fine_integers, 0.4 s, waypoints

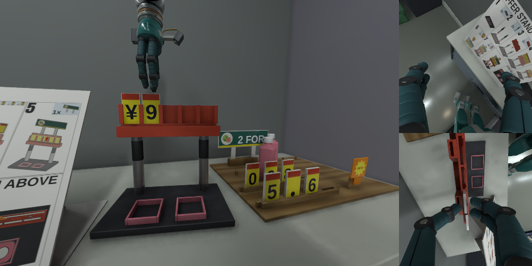R 510 -235 316, -4 4 -100, -76 64 6, 16, tips 0 -17 145, 12 16 146, -12 16 146. L 390 323 375, 50 1 -86, 30 -94 17, 126, tips 0 75 145, 12 -74 147, -12 -74 147. Base. Head -46 6. Camera 172 -66 226, 69 -71 -11, -72 -70 0
51006,-23542,31551,13122,-28278,-804,1565,0,-1674,14485,1152,1614,14629,-1151,1588,14629,39011,32318,37547,29087,5253,7904,12610,0,7514,14544,1151,-7404,14655,-1152,-7404,14655,0,0,0,-7980,1064

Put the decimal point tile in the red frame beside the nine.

39818,-35197,31688,13949,-27946,-540,1864,0,-1870,14485,1151,1627,14625,-1152,1688,14627,39006,32300,37543,29088,5250,7907,12610,0,7514,14544,1151,-7404,14655,-1151,-7404,14655,-5,-23,0,-7956,1063
